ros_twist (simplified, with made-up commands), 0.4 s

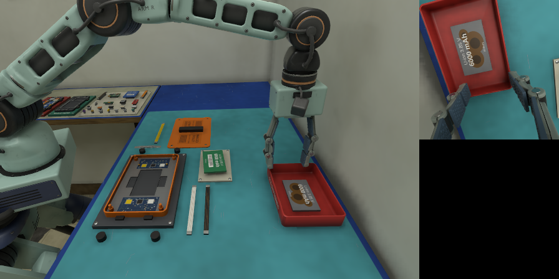R 615 -301 65, 1 -1 -100, -93 36 -1, 70. Base. Camera 285 -662 400, 30 80 -52, 93 -38 -4

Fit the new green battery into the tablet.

twist: {linear: {x: 0.011, y: 0.102, z: -0.001}, angular: {x: 0.01, y: -0.01, z: 0.09}}
gripper: {position: 0.070}
cmd_vel: {linear: {x: 0.000, y: 0.000}, angular: {z: 0.000}}
